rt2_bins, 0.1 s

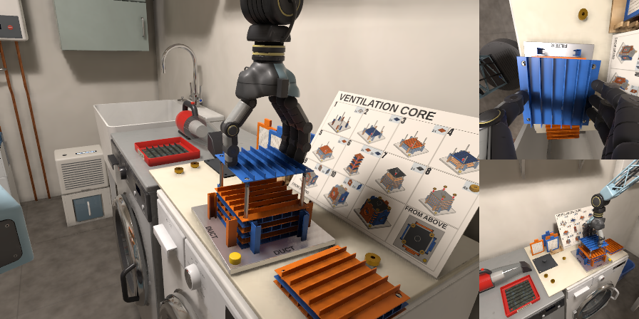R 582 -168 190, 1 0 -100, 90 -43 1, 114, tips 0 -70 177, 30 68 179, 0 68 178, -30 68 178. Base. Camera 92 -519 402, 71 60 -36, 65 -76 3

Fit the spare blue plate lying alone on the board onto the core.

0 128 128 126 128 128 128 89 128 128 128 128 128 128 128 128 128 128 128 128 128 128 128
